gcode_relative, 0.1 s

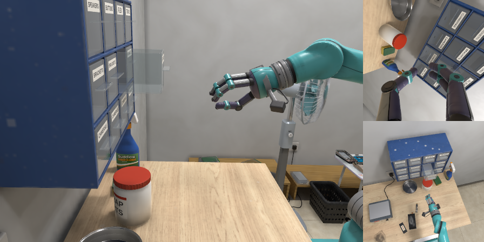R 476 -7 1235, 91 -3 -41, 37 51 78, 20, tips 0 -18 121, 10 16 123, -10 16 123. Camera 564 590 1395, -1 -94 -33, -100 1 2

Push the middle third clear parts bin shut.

G91 G1 X5.5 Y-2.8 Z5.9 A3.4 B-4.6 C-1.6 S25.8
